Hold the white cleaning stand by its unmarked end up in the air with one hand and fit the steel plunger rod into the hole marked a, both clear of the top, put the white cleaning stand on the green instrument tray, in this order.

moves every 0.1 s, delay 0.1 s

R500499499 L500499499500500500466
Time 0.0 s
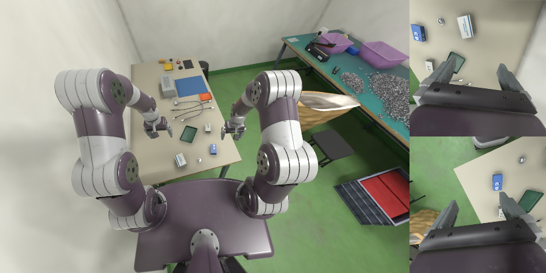C558 R539667355500600500400500491094e543552317 L443654350500600501400500491094e448543305

L503503502501500501500
L508508507502500502500
L515515515503501503500
L522522522505501504500
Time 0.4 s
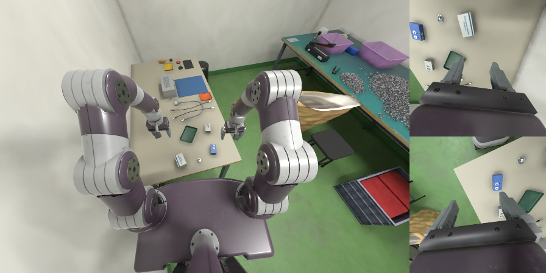C558 R539667355500600500400500491094e543552317 L447658354497600503400497491060e450546309

L528527526506501504500
L531529527508501503500
L532529527509502503500
L533528526509502502500
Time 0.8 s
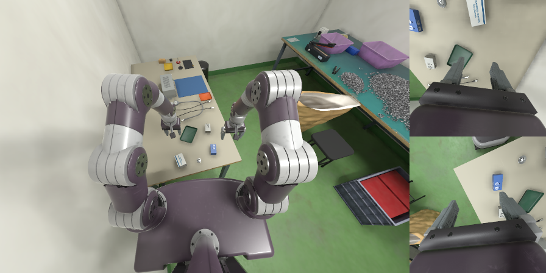C559 R539667355500600500400500491094e543552316 L459670365492599512401492493060e459556318

L534528526510501501500
L535528525511501501500
L537527525511502500500
L538526524511502499500
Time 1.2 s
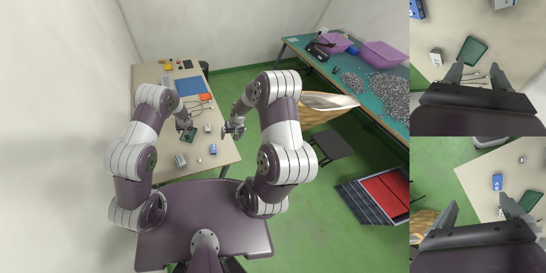C559 R539667355500600500400500491094e543552316 L474682376490596526401491493060e470569323

L538526524512501499500
L538526523513501498500
L539525523513502498500
L539524523513502497500
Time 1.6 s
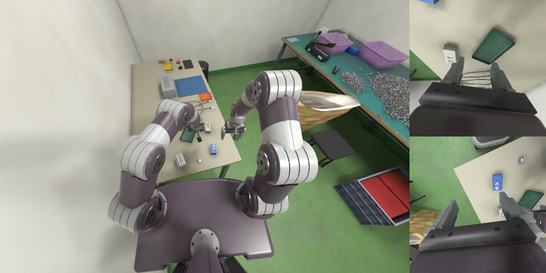C559 R539667355500600500400500491094e542552316 L490694387492591541400494494060e479586323

L538522521513502497500
L535520518512502497500
L528515514510501497500
L519509509508501497500
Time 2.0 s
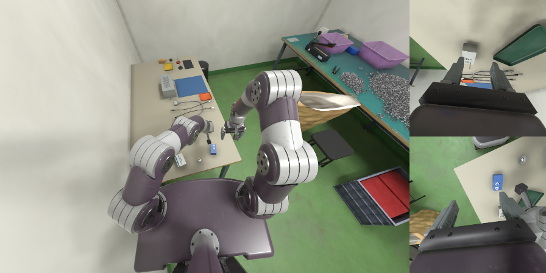C559 R539667355500600500400500491094e542552316 L505703394496584554400498495060e485604320

L511504505
L504501502503501499500
hold
hold
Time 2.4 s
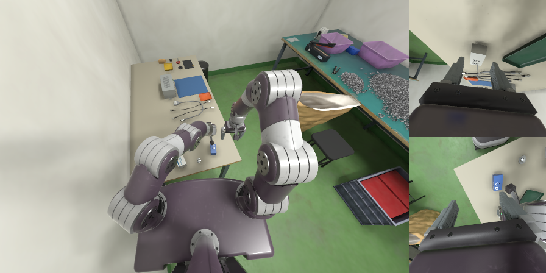C559 R539667355500600500400500491094e542552316 L508704396498581558400500496060e485608319

hold
L499499499
hold
L499498498
L498498498
hold
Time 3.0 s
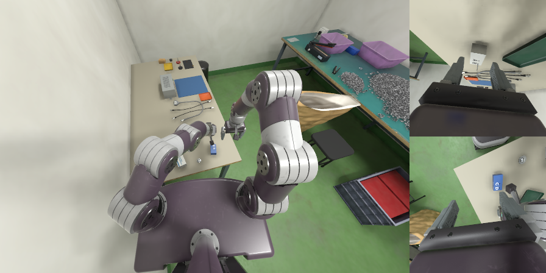C559 R539667355500600500400500491094e542552316 L507704396498581559400500496060e485608319

hold
L500500500
L499505504
L499512509
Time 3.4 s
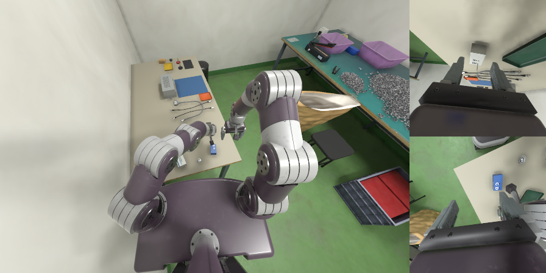C559 R539667355500600500400500491094e542552317 L507705397498581559400500496060e485609319

L498520513
L499524515500499500500
L499522510
L499515504
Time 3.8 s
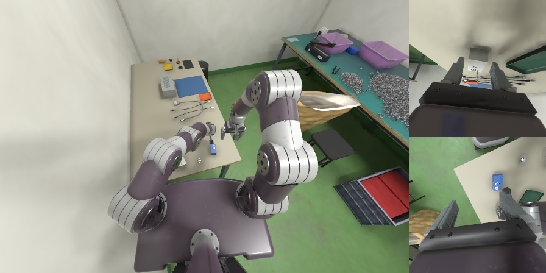C559 R539667355500600500400500491094e542552316 L507714402497581558400500495060e486620323

L499507500
hold
hold
hold
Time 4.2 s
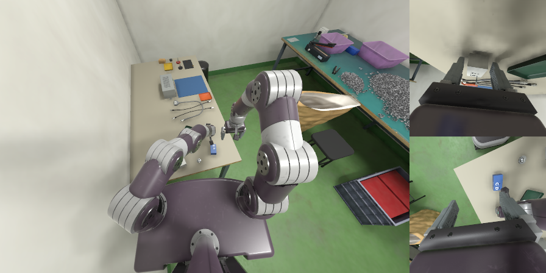C559 R539667355500600500400500491094e542552316 L507716403497581558400500495060e485622323

R499499499500500500460 L500499499500500500460
R499499499500500500460 L500499499500500500460
R500499499500500500460 L499499499500500500460
R500499499500500500464 L499499498500500500490
L499499498500500500490
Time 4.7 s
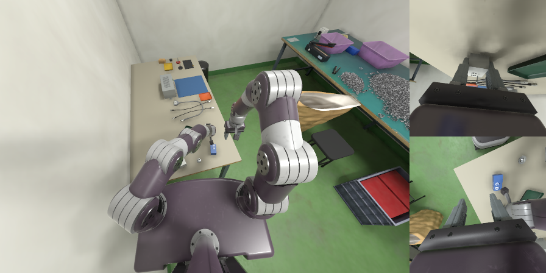C559 R539667355500600500400500491034e542552316 L507716403497581558400500495039e485622323

L499499499500500500490
L499498499
R498500502501497501500 L498489499500501499500
R497500506501493502500 L498478499500503499500
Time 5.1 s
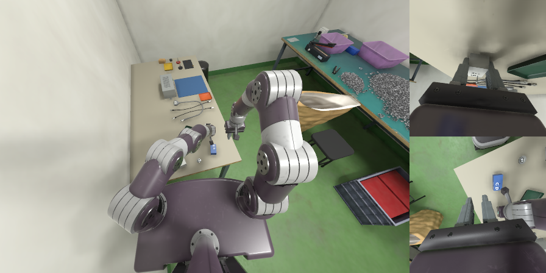C559 R539667355499600500401499489022e543552317 L507715402498581558400500496039e485621323

R495500510501489504500 L495467499500509500500
R494500513502486505500 L492462496500515500500
R492501515503484506500 L490465494500518500500
R490501516503483506500 L489473493500519500500
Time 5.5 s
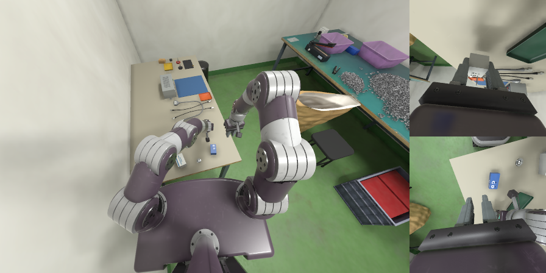C559 R536668361492600502405493470022e544554319 L504701402509581558401500515039e480605323

R488501516504483506500 L489479492500519500500
R487501516504483506500 L489482491500519500500
R486502515505484506500 L489485489500520500500
R484502515505484506500 L490487488500520500500
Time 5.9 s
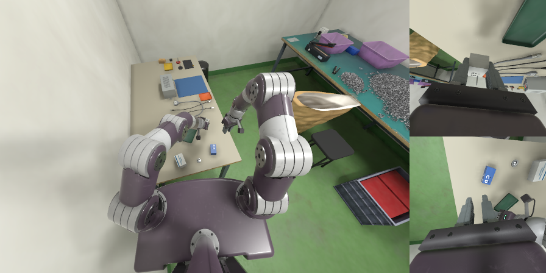C559 R531669368483598504416487447022e544558323 L500694398524581553409500542039e472596322

R482502514506484506500 L490489485500520500500
R481502514507484506500 L490489484500520499500
R479503514507484506500e498506504 L489490481500519499500e482490499
R478503514507484506500e496512508 L490492478500519500500e484491498
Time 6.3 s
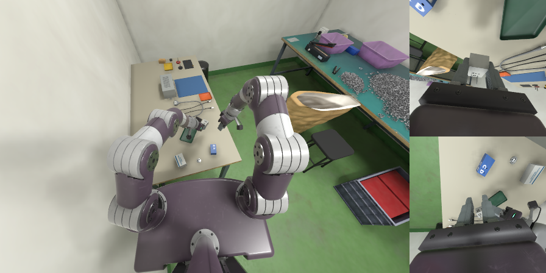C559 R523670375473596507432486428022e543562326 L496690392539581545425500566039e465590322

R476503514508484506500e495514507 L491494475499518500500
R475503514508484506500 L492495475499517500500
R473503514509485506500 L493496479500513500500
R472504513509486505500 L496497484500508499500
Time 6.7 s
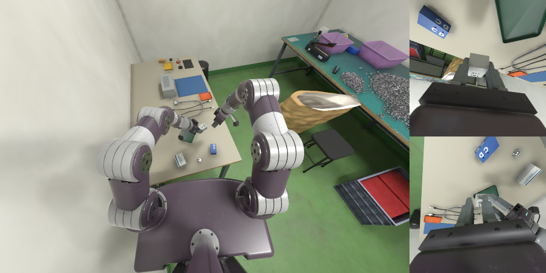C559 R513671381463593510452490413022e540567329 L493687382547581534442500581039e460586320

R473503511509487505500 L498498491500504499500
R475503509508488504500 L499499496500502500500
R481502507506491503500
R487501504504494503500
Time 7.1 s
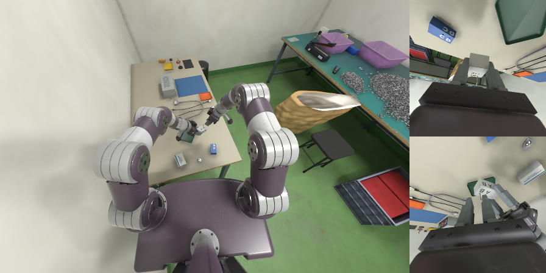C559 R503673386457589512469498405022e537572331 L492687380549581532445500583039e459585320

R493500502503497502500
hold
L500498499
hold
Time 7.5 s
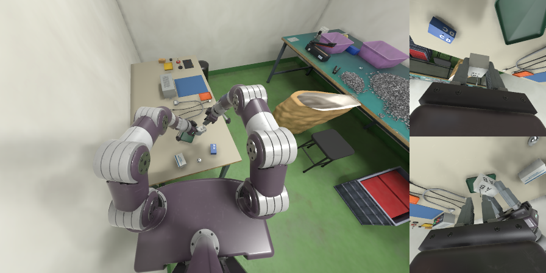C559 R501673387455588513471500404022e536573331 L492687380549581532445500583039e459585320

hold
hold
L500499499
hold
R500498497 L501499499
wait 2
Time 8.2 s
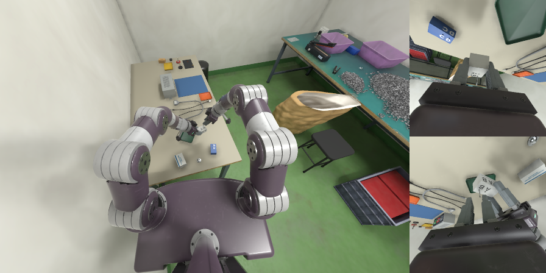C559 R501673386455588513471500404022e536573330 L492687380549581532445500583039e459585320

hold
R495505498500500499500
R491512497499501499500
R489516497499501499500
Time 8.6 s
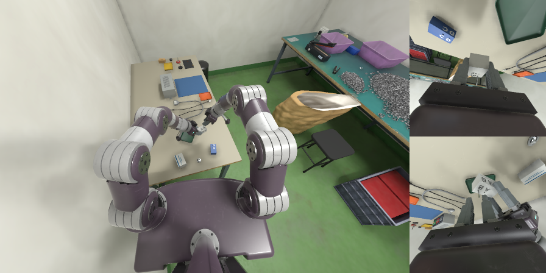C559 R499676386456589513471499404022e535574331 L492687380549581532445500583039e459585320

R490515499499500499500
R494511500500500499500
R497506499500500499500
hold
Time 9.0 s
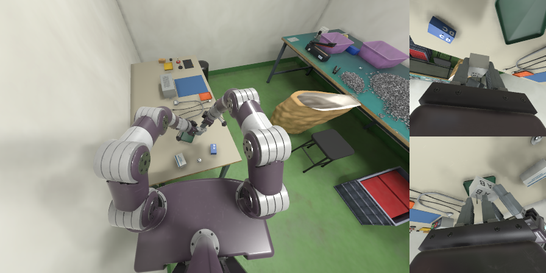C559 R496681386457590512471499404022e533578333 L492687380549581532445500583039e459585320

hold
hold
R500499499500500500478
hold
hold
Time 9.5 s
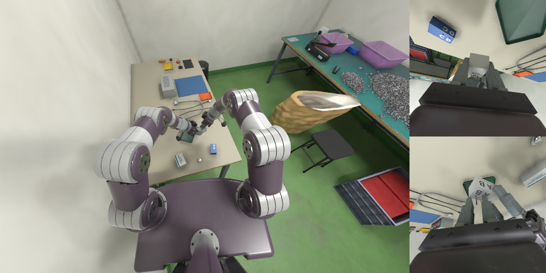C559 R496681386457590512471499404002e532578333 L492688380549581532445500584039e459585320

hold
R499497498
R500494498
R500489499
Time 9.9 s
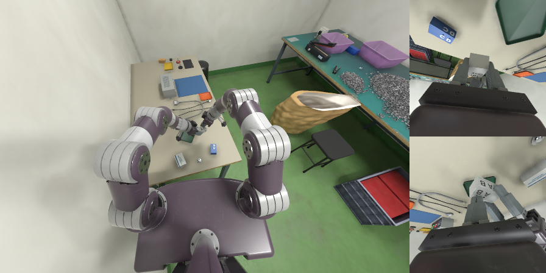C559 R496680386457590512471499404001e532578332 L492687380549581532445500584039e459585320

R499485499
R499484498
R499484498
R498487497
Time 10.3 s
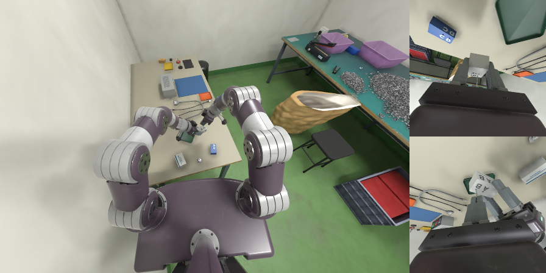C559 R496675386457590513471499404002e533573331 L492687380549581532445500584039e459585320

R496491497
R493496495
R491500494
R492503494
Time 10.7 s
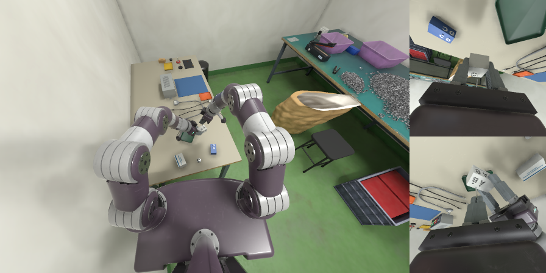C559 R494672385457590512471499404002e531572330 L492687380549581532445500583039e459585320

R495504495
R497503497
R499501498
hold
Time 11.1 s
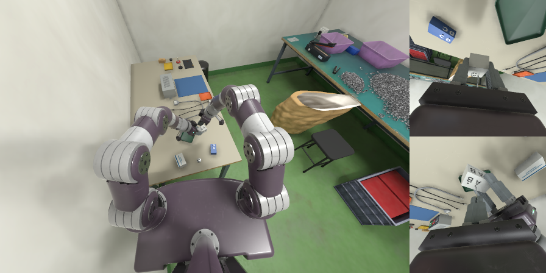C559 R492674383457590512471499404002e530572330 L492687380549581532445500583039e459585320

hold
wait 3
R501499500
R501500500
hold
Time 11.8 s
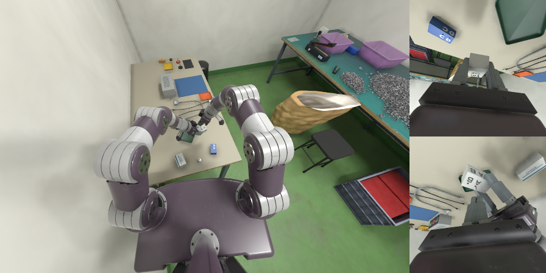C559 R492674384457590512471499404002e530573330 L492687380549581532445500583039e459585320

R500501499
R500502499
R500503499
R501504499501500501500
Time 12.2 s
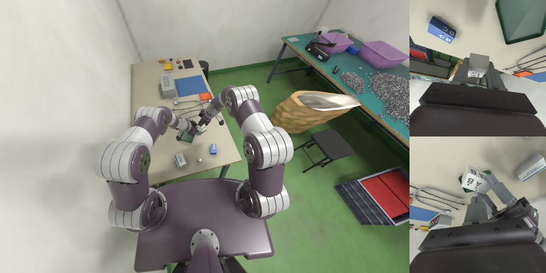C559 R492675384457590512471499404002e530574330 L492687380549581532445500583039e459585320

R501505499
R500505498502500501500
R500504498
R500504499
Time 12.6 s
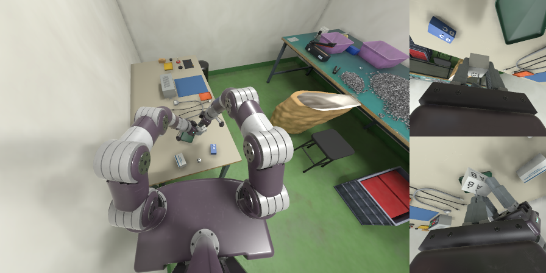C559 R492678383456589514471500404002e531575330 L492687380549581532445500583039e459585320

R500505499
R500506499
R500505499
R500505499
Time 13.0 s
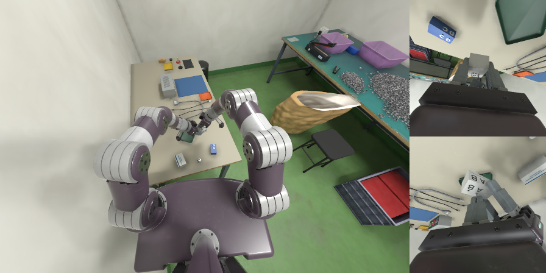C559 R492680384456589514471500404002e531577331 L492688380549581532445500583039e459585320

R500503498
R500501498
hold
hold
R500500499500500500514
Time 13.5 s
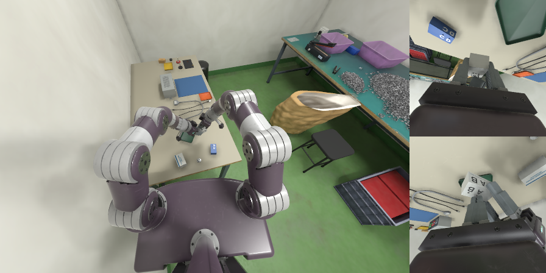C559 R492681383456589514471500404002e530578331 L492688380549581532445500583039e459585320

hold
hold
hold
R502495498
R506488497
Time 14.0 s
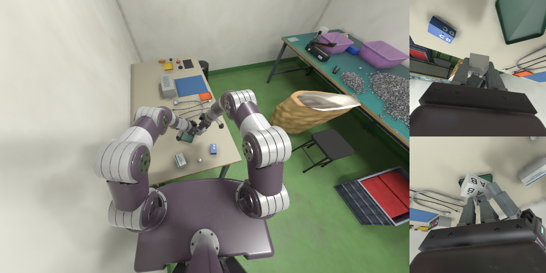C559 R492681383456589513471500404016e531578331 L492687380549581532445500583039e459585320

R515482494
R525477491
R532477488 L496499500500498500500
R533481488 L488499504500495500500
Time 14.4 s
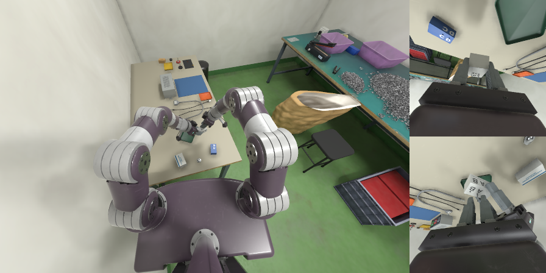C559 R500673381456589514471501404016e537569326 L492687380549581532445500583039e459585320

R528488490 L477502509500491500500
R520493493 L466506513501486500500
R512497495 L461515514501483500500
R505498497 L463526513500483500500
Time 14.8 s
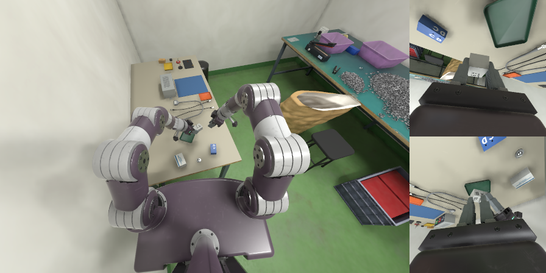C559 R510669378456589514471500404016e542566324 L481690385543581540432500574039e453588321

L471535510500486500500
L481539506501491501500
L490534502501495501500
L496524499
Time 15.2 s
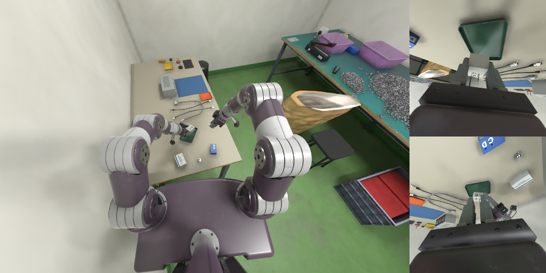C559 R511669378456589514471500404016e542565324 L471705389536581546421501561039e451602323

L499513498
L500505498
hold
L500499499
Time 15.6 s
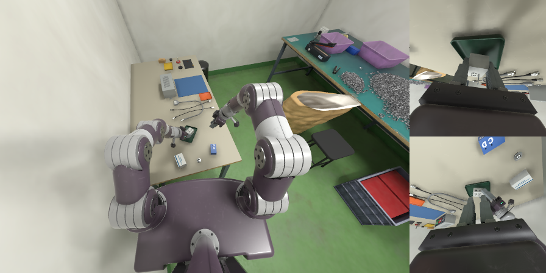C559 R511669377456589514471500404016e542565324 L470710389535581547420500560039e450606323

hold
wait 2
L500501499
L500503499
L500504499
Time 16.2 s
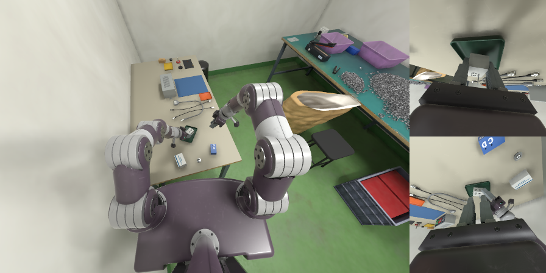C559 R511669378456589514471500404016e542565324 L470711389535581547420500560039e450607323

L500505499
L500505499
L500504499500499500500
L500503498
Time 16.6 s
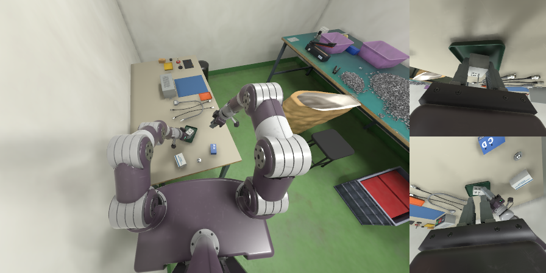C559 R511669378456589514471500404016e542565324 L470714389535581547420500560039e451609323

L500502499
L500502499
L500502499
L500499499
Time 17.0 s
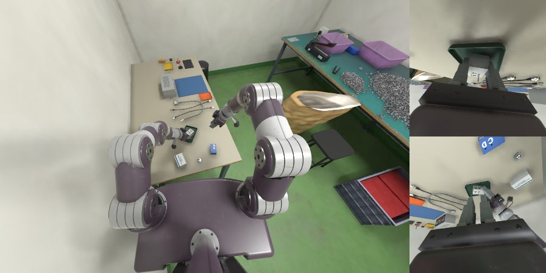C558 R511669378456589514471500404016e542566324 L470715390535581547420500560039e451610323

hold
L500499499
hold
hold
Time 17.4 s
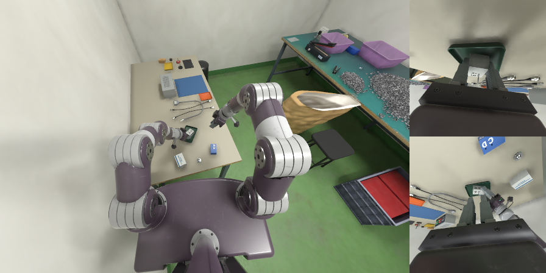C559 R511669378456589514471500404016e542565324 L470715389535581547420500560039e451610323

hold
L500499498500500500513
hold
hold
hold
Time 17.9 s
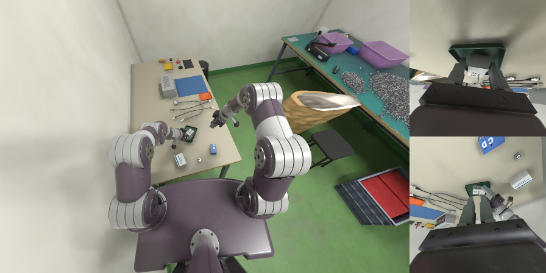C559 R511669378456589514471500404016e542565324 L470715389535581547420500560052e451610323

L500498499
L500490498
L498480497
L495466493
L493456489
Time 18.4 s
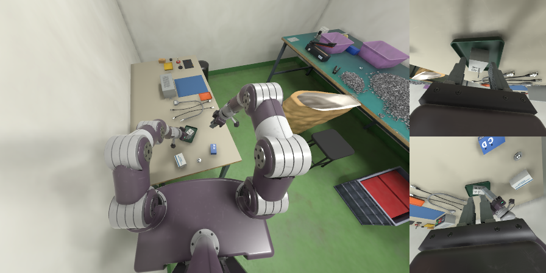C559 R511669377456589513471500404016e542565324 L469707388535581547420500559052e450602322

L491454486
L489458485
L491469487
L494479491
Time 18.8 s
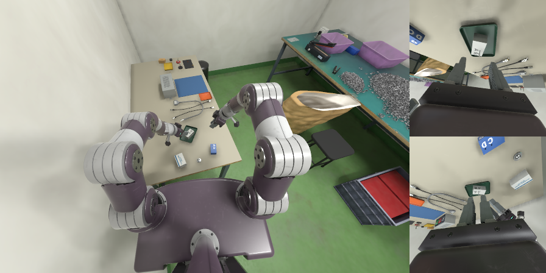C558 R511669378456589513471500404016e542566324 L465690383534581548419499559052e448585317

L497489495
hold
hold
hold
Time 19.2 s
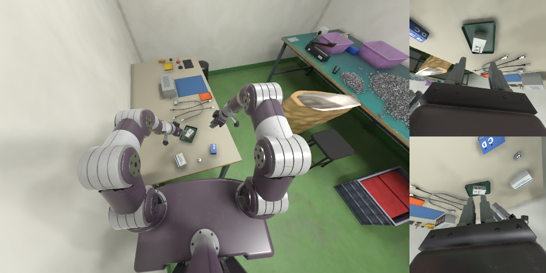C559 R511669378456589514471500404016e542566324 L464687381535581547420500560052e447583316

hold
hold
hold
hold
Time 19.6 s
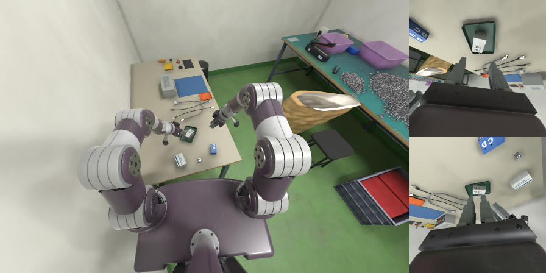C559 R511669378456589514471500404016e542566324 L464687381535581547420500560052e447583316

hold
hold
hold
hold
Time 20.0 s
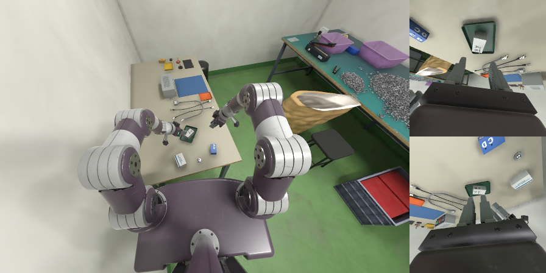C559 R511669378456589514471500404016e542566324 L464687381535581547420500560052e447583316

done
